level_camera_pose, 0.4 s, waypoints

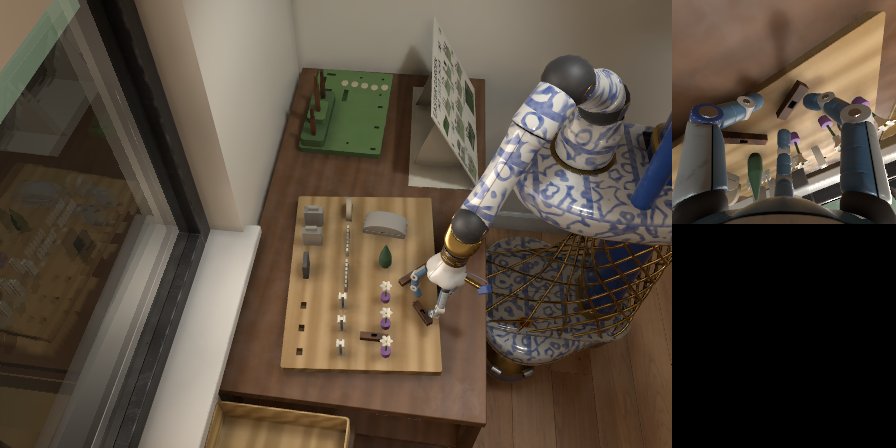R 177 1230 713, -23 97 -12, -86 -26 -44, 52, tips 0 -35 147, 29 16 147, -29 17 147. Base. Camera 1299, -3 79 61, 100 4 0
R544807428477597488414474456052t500500500i500500500m500500500 B500500500

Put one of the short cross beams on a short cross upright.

R544817428477597488414474456086t500484500i515509500m485509500
